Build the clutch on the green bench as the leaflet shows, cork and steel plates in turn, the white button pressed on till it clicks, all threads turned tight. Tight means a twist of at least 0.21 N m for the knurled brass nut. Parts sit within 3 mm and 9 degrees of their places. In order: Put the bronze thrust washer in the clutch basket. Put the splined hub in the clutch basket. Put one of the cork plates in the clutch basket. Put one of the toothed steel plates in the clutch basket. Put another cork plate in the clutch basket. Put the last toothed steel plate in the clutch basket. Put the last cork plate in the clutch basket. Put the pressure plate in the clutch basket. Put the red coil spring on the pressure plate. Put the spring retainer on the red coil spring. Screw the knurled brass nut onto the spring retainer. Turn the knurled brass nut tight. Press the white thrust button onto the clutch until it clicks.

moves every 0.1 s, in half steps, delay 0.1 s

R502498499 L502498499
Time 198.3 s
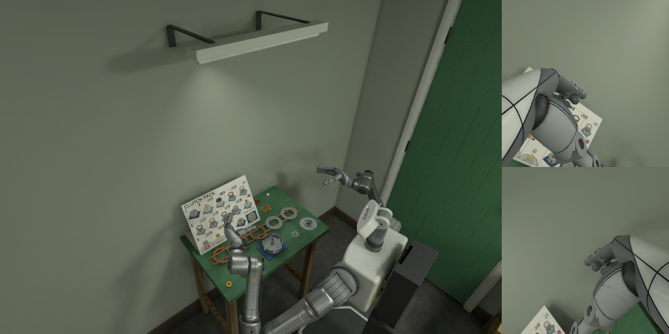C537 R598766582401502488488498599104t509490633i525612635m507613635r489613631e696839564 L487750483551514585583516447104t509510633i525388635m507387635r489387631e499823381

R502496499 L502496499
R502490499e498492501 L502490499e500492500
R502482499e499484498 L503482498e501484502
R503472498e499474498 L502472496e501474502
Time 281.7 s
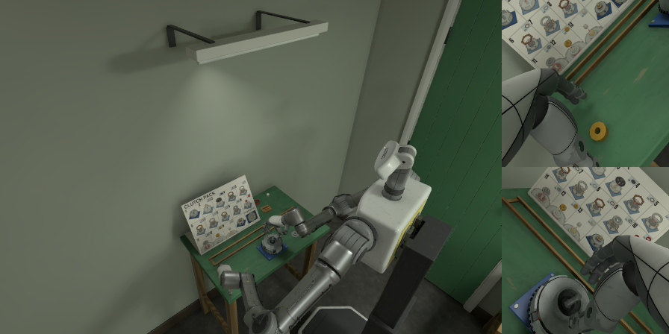C537 R524811512498600502420497560057t512512635i524591636m506581633r489544571e621782537 L466831457498600505535505406104t509510633i526389635m507388636r489457571e511746358

Rt498486498i495512498m501486469
hold
Rm501498493
Rm500500494
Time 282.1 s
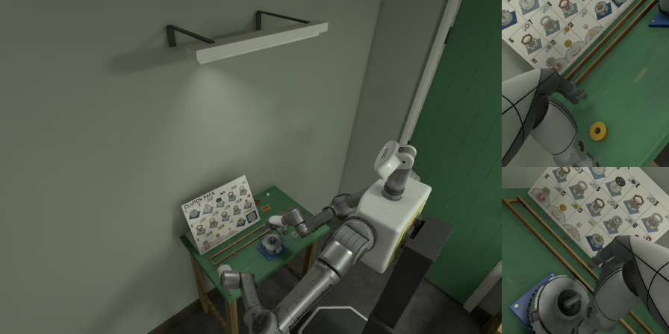C537 R524811512498600502420497560073t509491633i517612635m506547587r489544571e621782537 L466831457498600505535505406104t509510633i526389635m507388636r489457571e511746358

R504498507498500501500t501504501i500498501
R505500527496502505500t501508501i499494501m500501498
R507500554492506510500t502510501i500491501e532500530
R510502581486510516500t502510500i500490500e551500541
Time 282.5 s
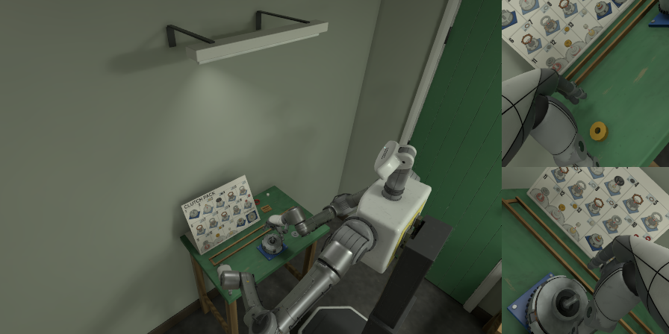C537 R524811513497600501420497560070t509492634i517610635m506547580r489544571e623782539 L466831457498600505535506406104t509510633i526389635m507388636r489457571e511746358

R512504600482514520500t502509500i500491500e565500545
R513504609480514521500t502509500i500491500
R514504611480514521500t502510500i500490500
R511506610481514523500t500502500i500498500
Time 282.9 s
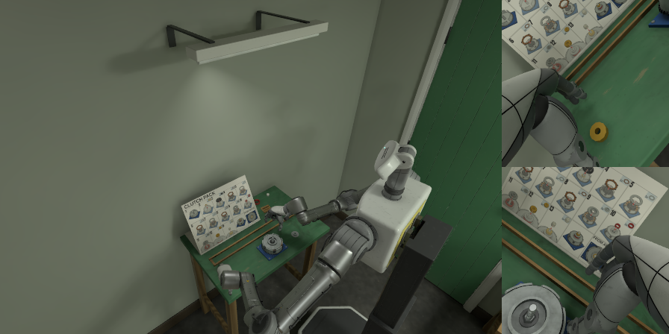C537 R525812533484598490426495568048t511507634i516595636m507547580r489544571e635782547 L466831457498600505535506406104t509510633i526389635m507388636r489457571e511746359

R506510609481516523500t500498500
R501514609481516523500t500500499i500499500e541494522
R498520609481516523500t501502500
R493524607481514523500t501503500
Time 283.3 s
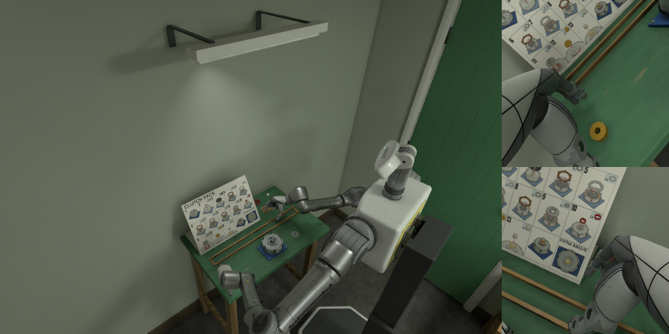C537 R525813555468592479435495576044t512509634i516592636m507547580r489544571e647782553 L466831457498600505535506406104t509510633i526389635m507388636r489457571e511746358

R487528606481514523500t501504500i500497499
R483532602480516521500
R476536599480516521500i500496500
R472538597483516522500t501512499i501487499m500500497r500500498
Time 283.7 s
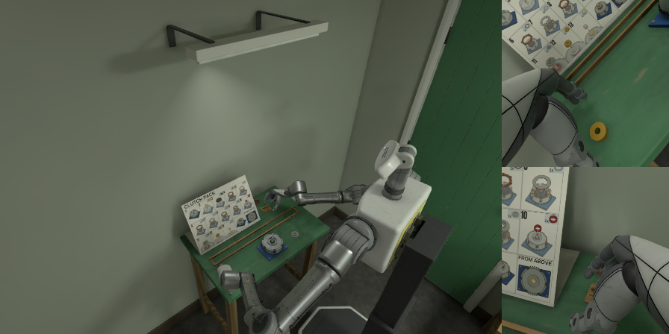C537 R523818574454584471442496581038t513513634i516588635m507547580r489544571e648780555 L466831457498600505535505406104t509510633i526389635m507388636r489457571e511746358

R472540597483516522500t500499500i500500501m500499500r500499500
R472540592482514520500t500498500m500500501
R475536586485514518500i499507500
R481528568489512513500
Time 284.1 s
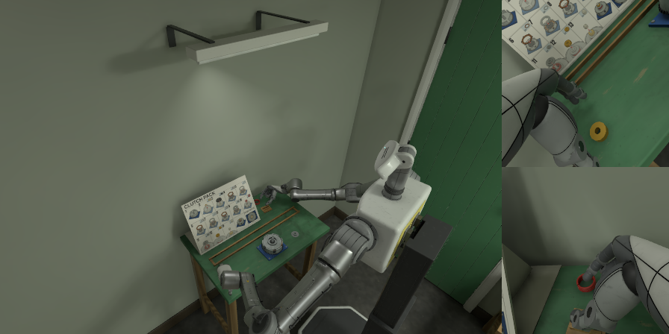C537 R515827596438570465452501587033t513517634i517584636m507547580r489543571e639777556 L466831457498600505535505406104t509510633i526389635m507388636r489457571e511746358

R488518545492510510500
R495506522
hold
hold
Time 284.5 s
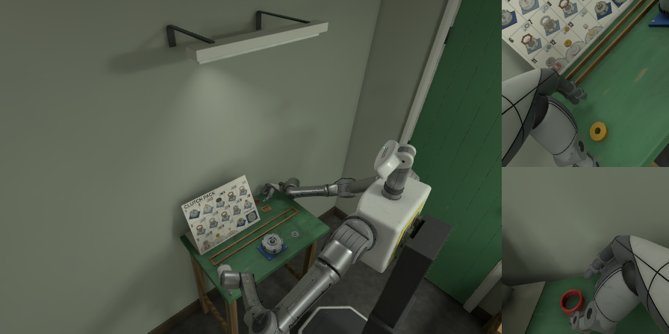C537 R511831607430562464457504590035t513515634i516587635m507547580r489543571e630771559 L466831457498600505535505406104t509510633i526389635m507388636r489457571e511746358

hold
hold
hold
R502498496
hold
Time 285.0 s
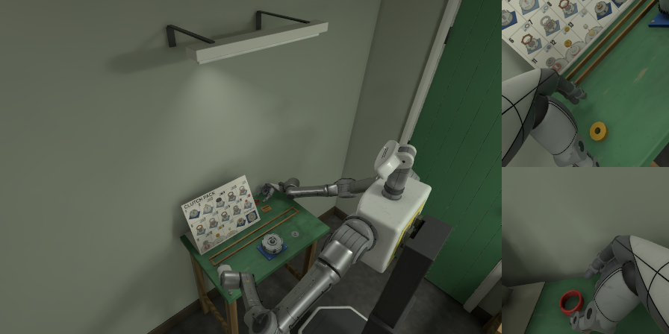C537 R511831607430562465457503590035t513515634i516587635m507547580r489543571e629771558 L466831457498600505535505406104t509510633i526389635m507388636r489457571e511746358

hold
hold
R492508491
R480516482501500502500
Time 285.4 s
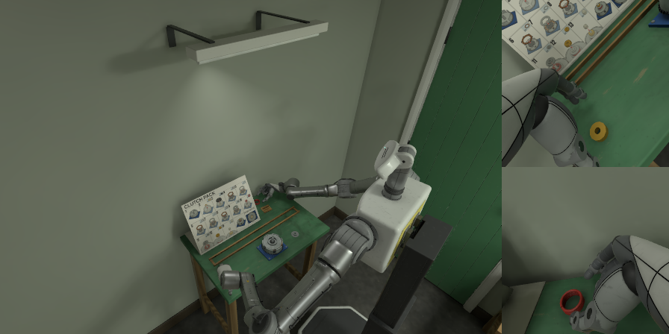C537 R511831607430562465457503590035t513515634i516587635m507547580r489543571e630772558 L466831457498600505535505406104t509510633i526389635m507388636r489457571e511746358

R473520479
R479520485
R488512491
hold
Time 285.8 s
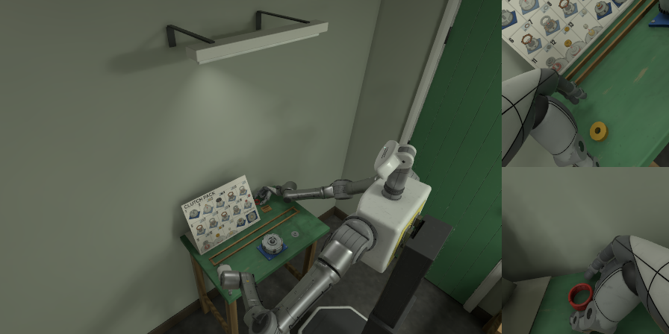C537 R506835604430562465457503590035t513515634i516587635m507547580r489543571e622771555 L466831457498600505535505406104t509510633i526389635m507388636r489457571e511746358

hold
Rt500501500i500498500
Rt501504500i500495500
hold
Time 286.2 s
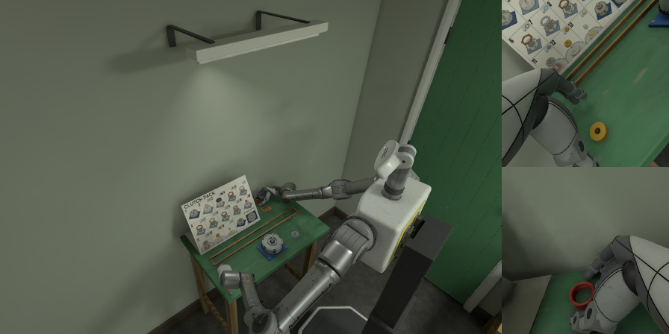C537 R506836604430562465457503590035t513516634i516586635m507547580r489543571e620770554 L466831457498600505535505406104t509510633i526389635m507388636r489457571e511746358

Ri500495500
Rt500502500i500495500
hold
Rt500502500i500496500
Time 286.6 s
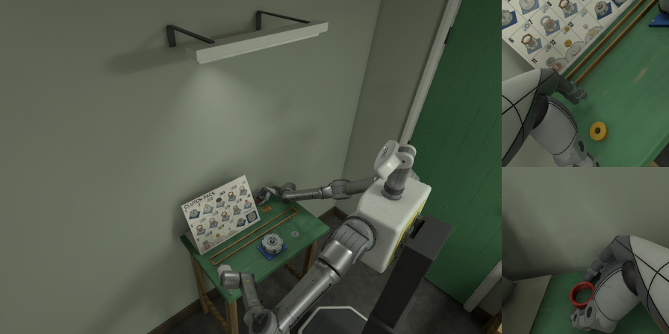C537 R505836603430562465457503590028t514519634i516580635m507547580r489543571e620770554 L466831457498600505535505406104t509510633i526389635m507388636r489457571e511746358

Rt500503500i500496500
Rt501503500i500496500
Rt501503500i500495500
Rt500500501i500499500
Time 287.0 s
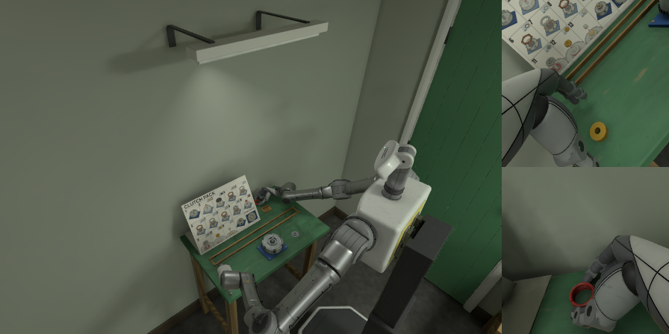C537 R505836604430562465457503590023t514522634i516576636m507547580r489543571e620770554 L466831457498600505535505406104t509510633i526389635m507388636r489457571e511746358

Rt500504500i500495499m500500499r500501499
Rt500509499i501491498m500500496r500500497
Rt500510498i501491498
R505492497t501511498i501490498m500500497r500500497
R505472497t501511498i501490498m500500497r500500497
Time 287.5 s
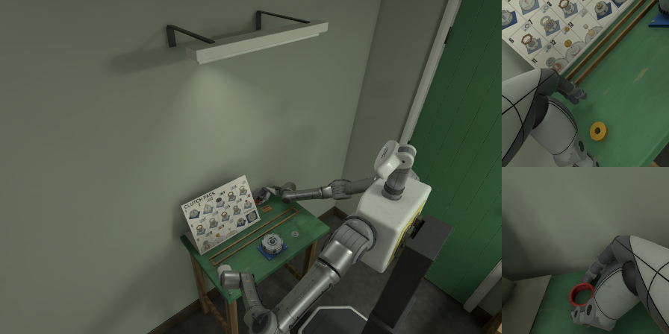C537 R505836604430562465457503590022t514523634i516574635m507547577r489543568e620770554 L466831457498600505535505406104t509510633i526389635m507388636r489457571e511746358

R505448497t500511498m500500497r500500497
R505420497t500510498m500500497r500501497e540506520
R506398491t500510498i501489498m500500497r500501497
R518398472t500510498m500500497r500501497
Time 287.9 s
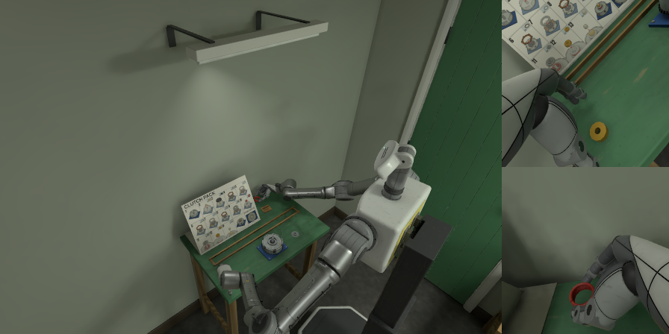C537 R506827603430562465458503591021t514523634i516575635m507547573r489544565e627773555 L466831457498600505535506406104t509510633i526389635m507388636r489457571e511746358

R532410452t500510498m500500497
R545442428498496501500t500510498m500500497r500501498
R552470412t501511498m500501498
R551492399t501511498m500501498r500502499
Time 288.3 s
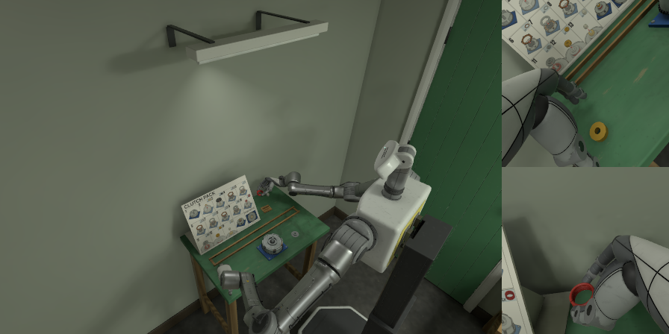C537 R510810597430563466458502591022t514523634i516574636m507547570r489545562e640778556 L466831457498600505535505406104t509510633i526389635m507388636r489457571e511746358

R545498393498496501500t500511498e552542452
R535504389498494501500t500511498e541538449
R526504388t500511498e528536443
R516506385t500511498e516536434
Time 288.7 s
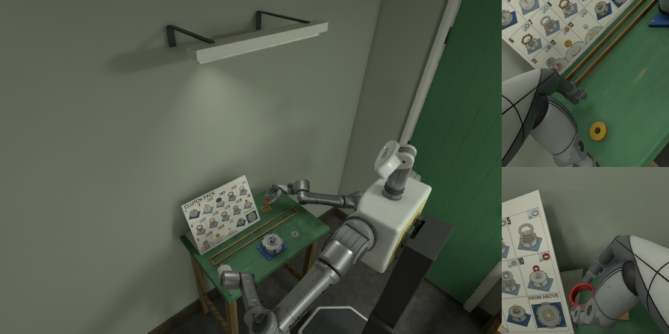C537 R521808574431563464456502590022t514523634i516574636m507548567r489547560e652787545 L466831457498600505535506406104t509510633i526389635m507388636r489457571e511746358

R511504383500496500500t500511498
R508504383t500511498
R507504385498496501500t500511498e505526431
R508504387498496501500t500511498e509516453
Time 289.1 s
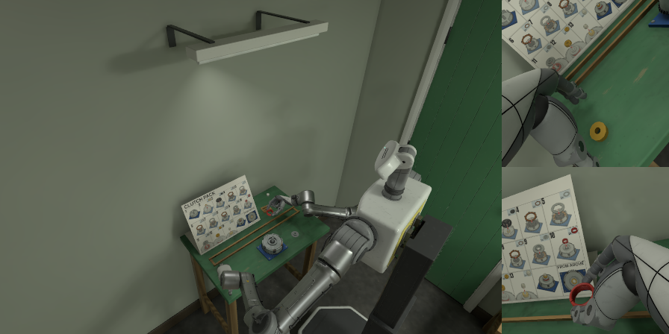C537 R523809553431563464455502589022t514523634i516574636m507548567r489547560e655795530 L466831457498600505535505406104t509510633i526389635m507388636r489457571e511746358

R509502389t500511498e510508475
R509502389500496500500t500511498e508506479
R510502393t500511498e503504486
R508500413498496501500t500511498e501504486
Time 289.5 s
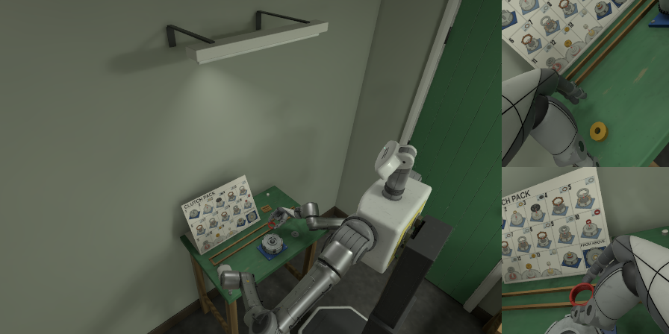C537 R525809527432563462453502588022t514523634i516574636m507548567r489547560e657798521 L466831457498600505535505406104t509510633i526389635m507388636r489457571e511746359

R507500439t500511498e498504482
R505500469t500511498
R504500488t500511498
Rt499511498
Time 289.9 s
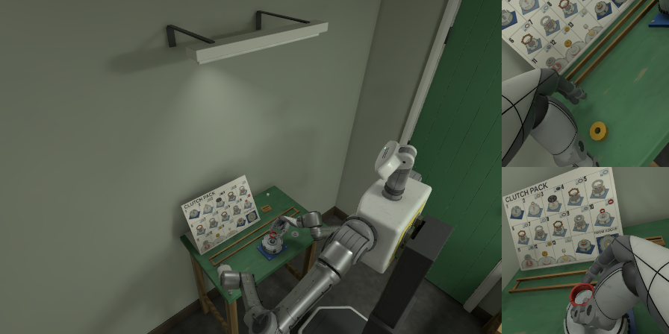C537 R526810513432562461452503588022t514523634i516574636m507548567r489547560e658799517 L466831457498600505535506406104t509510633i526389635m507388636r489457571e511746359

Rt499511498
Rt499511498
Rt499511498
Rt499511498
R504498502t499511498
Rt499511498
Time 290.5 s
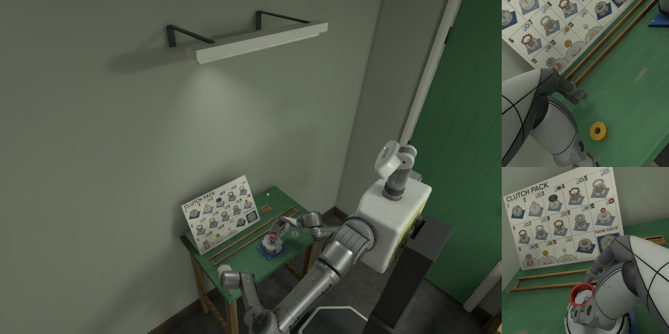C537 R526810513432562461452503588022t514523634i516574636m507548567r489547560e658799517 L466831457498600505535506406104t509510633i526389635m507388636r489457571e511746359

Rt499511498
Rt499511498
Rt499511498
R499500503503500501500t499511498
R496506505505500501500t499511498
R496516505t499511498
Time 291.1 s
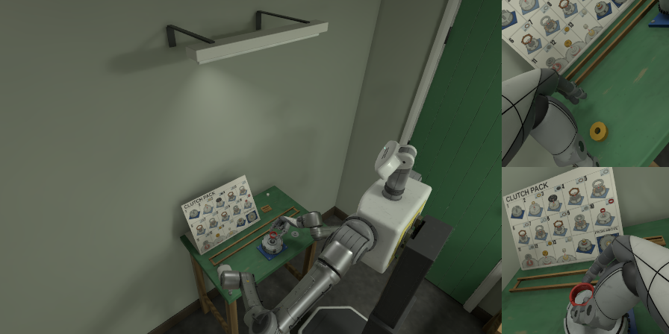C537 R525810513432562461452502588022t514523634i516574636m507548567r489547560e658799518 L466831457498600505535505406104t509510633i526389635m507388636r489457571e511746359

R499526503t499511498
R503532501501500502500t499511498
R503534501t498511498
R503532501t498511498
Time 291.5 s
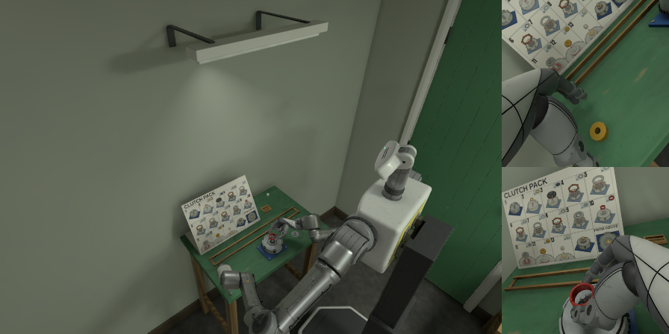C537 R524814514432563462452500588022t514523634i516574636m507548567r489547560e658799516 L466831457498600505535505406104t509510633i526389635m507388636r489457571e511746359

R504530500t498511498e501502495
R504522500t499505499i501495499
Rt500501500i500500501
Rt500499500i500501500
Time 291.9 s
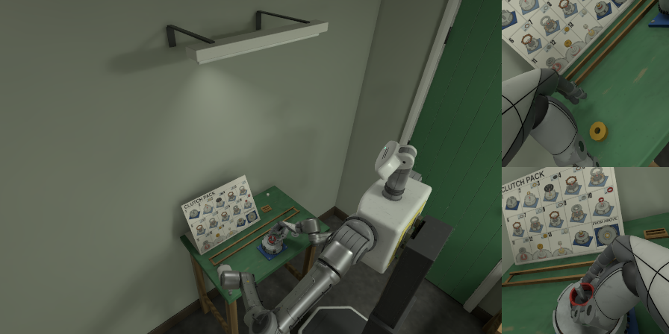C537 R524820514431562462452500588022t514523634i516574636m507548567r489547560e659799514 L466831457498600505535505406104t509510633i526389635m507388636r489457571e511746359

Rt500498500
Ri500499499
Rt499497500i500500499
Rt499493501i500504500m500500501
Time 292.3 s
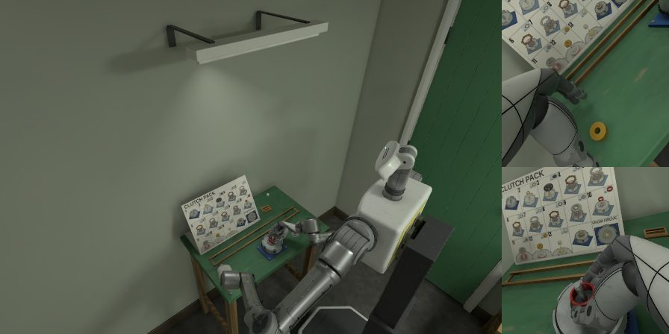C537 R524821514431562462452500588024t514523633i516577636m507548567r489547560e659799514 L466831457498600505535506406104t509510633i526389635m507388636r489457571e511746359

Rt499491501i501507500m500499506r500498505
Rt498491501m500498508r500497507
Rt498490501i500502500m500498508r500497507
Rt498489501m500500506r500499506
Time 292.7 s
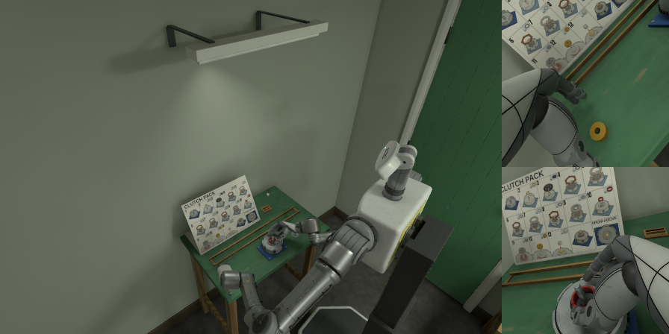C537 R524821514431562462452500588027t514522634i516583636m507547573r489545565e659799514 L466831457498600505535506406104t509510633i526389635m507388636r489457571e511746359

Rt498489501m500501504
R505494501t499497500
R516484507t501504500
R529476513t501507500m500500501
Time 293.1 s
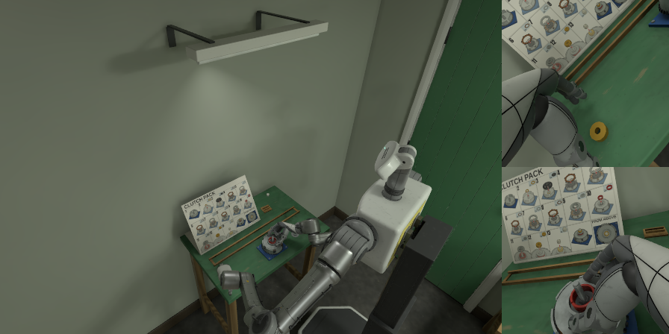C537 R525821514432563462452500588038t512511635i516583636m507547579r489544571e659799514 L466831457498600505535505406104t509510633i526389635m507388636r489457571e511746359

R539466521t501507500
R539464521
R531472516
R520484509e513494520
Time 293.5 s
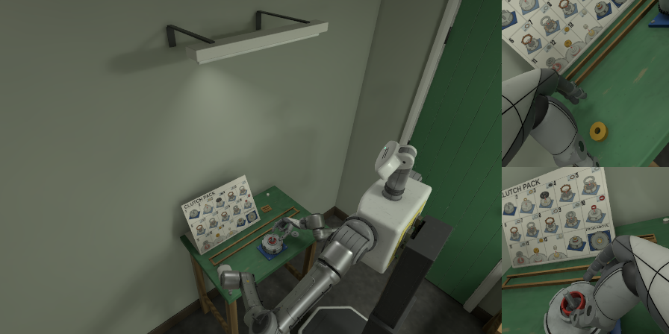C537 R530816517431563463452500588031t513518635i516583636m507547580r489544571e665799518 L466831457498600505535505406104t509510633i526389635m507388636r489457571e511746359

hold
R504498500
hold
hold
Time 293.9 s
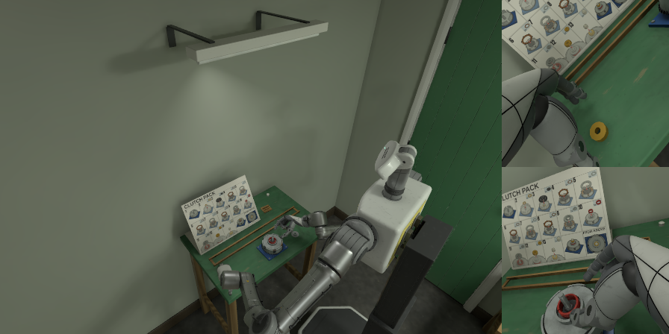C537 R533814519432563463452500588030t513519635i516583636m507547580r489544571e667798520 L466831457498600505535505406104t509510633i526389635m507388636r489457571e511746359

R491508494
R479518485
R471524480
R471526480
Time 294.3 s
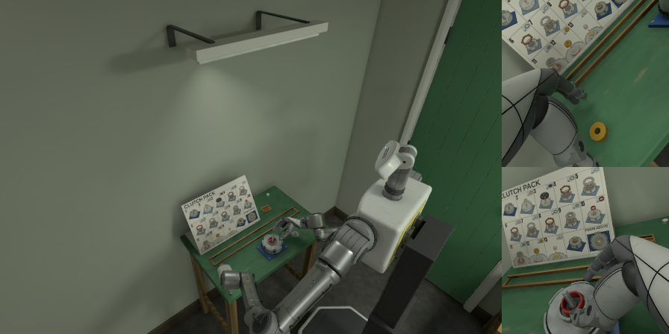C537 R530816517432562462452500588030t513519635i516583636m507547580r489544571e665798519 L466831457498600505535505406104t509510633i526389635m507388636r489457571e511746359

R476522484
R483518487
R491508494
hold
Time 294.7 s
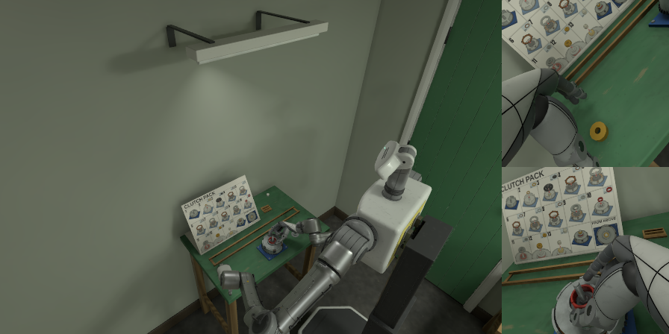C537 R525821513432562462452500588030t513519635i516583636m507547580r489544571e660799514 L466831457498600505535505406104t509510633i526389635m507388636r489457571e511746359

hold
Rt500501500i500497500
Rt501504500i500494500
Rt501505500i500494500
Rt501505500i500494500
